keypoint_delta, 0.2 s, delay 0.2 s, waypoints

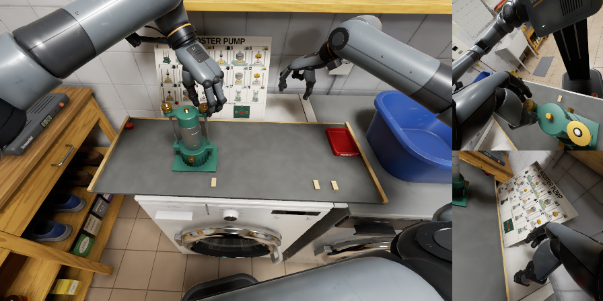R 228 382 559, 1 100 0, -74 1 68, 67, tips 16 5 124, 27 88 125, 6 89 125, -13 41 67. L -56 308 389, -1 100 -1, -79 0 61, 34, tips 17 -22 124, 26 -73 125, 6 -72 125, -13 -41 62. Base. Head -12 52. Camera 547, 0 78 62, 100 0 0

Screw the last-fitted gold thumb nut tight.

R500500500504500497498500503t500500500i500500500m500500500r500500500 L500500499494500473507500530t500500500i500501500m500500500r500501504 B500500500
